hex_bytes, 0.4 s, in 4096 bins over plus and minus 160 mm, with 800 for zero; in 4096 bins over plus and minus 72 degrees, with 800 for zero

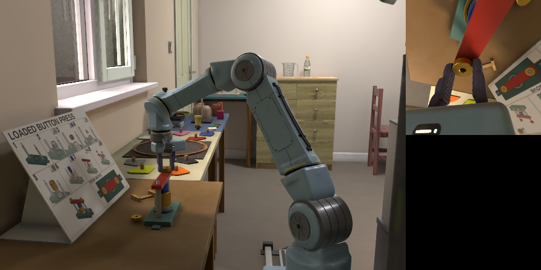R -131 353 1267, 0 100 0, -86 0 -51, 29. Camera 491, 0 19 98, 100 1 0

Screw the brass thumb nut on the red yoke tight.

800803800800800800ADF
